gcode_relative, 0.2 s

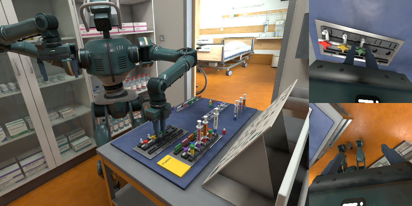R 361 -208 312, 0 0 -100, 0 -100 0, 110. L 519 165 54, 0 0 -100, -54 84 0, 27. Base. Camera 1189 12 465, -91 19 -37, 23 97 -7

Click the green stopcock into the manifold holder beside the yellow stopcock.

T2 G91 G1 X0.0 Y0.0 Z0.0 A0.0 B-0.1 C0.0 S0.0
